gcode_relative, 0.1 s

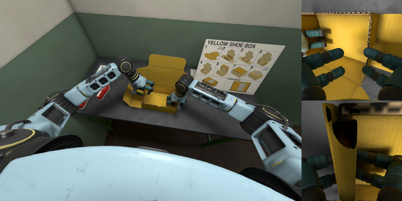R 451 -100 -4, 1 -1 -100, 1 100 -1, 4, tips 19 -10 105, 19 10 105, -19 10 105, -19 -10 103. L 453 86 87, 0 -46 -89, 1 89 -46, 29, tips 19 25 112, 19 -20 109, -19 -20 109, -19 27 113. Base. Camera 115 11 588, 50 8 -86, 16 -99 0

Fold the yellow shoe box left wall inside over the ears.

T1 G91 G1 X0.0 Y0.0 Z0.0 A0.0 B0.0 C0.0 S0.0
T2 G91 G1 X-0.5 Y17.4 Z4.3 A1.7 B0.0 C0.0 S29.4
T2 M100 (thumb) 0.2 -0.9 -0.2
T2 M100 (ring) 0.0 -0.9 -0.1
